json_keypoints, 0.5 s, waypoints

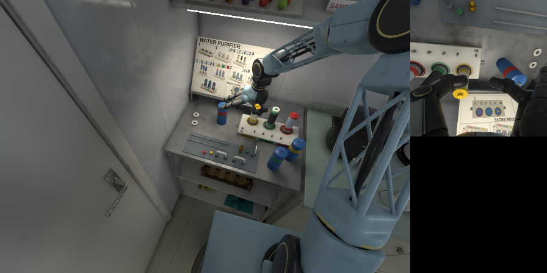R 711 183 979, 12 9 -99, 2 100 10, 42, tips 0 -34 158, 30 125 157, 0 32 160, -30 122 159. Base. Camera 11 222 1674, 57 15 -81, 25 -97 0
{"arm": {"points": [696.6, 172.0, 1097.8, 710.6, 152.2, 976.2, 711.9, 214.3, 982.2], "thumb": [0.0, -34.0, 158.1], "index": [30.3, 124.9, 156.6], "middle": [0.0, 31.7, 160.2], "ring": [-30.3, 122.3, 159.1]}, "base": [0.0, 0.0, 0.000]}

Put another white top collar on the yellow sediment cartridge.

{"arm": {"points": [682.8, 259.2, 1081.5, 673.6, 242.1, 959.0, 712.3, 291.1, 965.4], "thumb": [0.0, -34.4, 158.0], "index": [30.3, 125.1, 156.6], "middle": [0.0, 32.1, 160.1], "ring": [-30.3, 124.9, 156.7]}, "base": [0.2, 0.0, 0.000]}
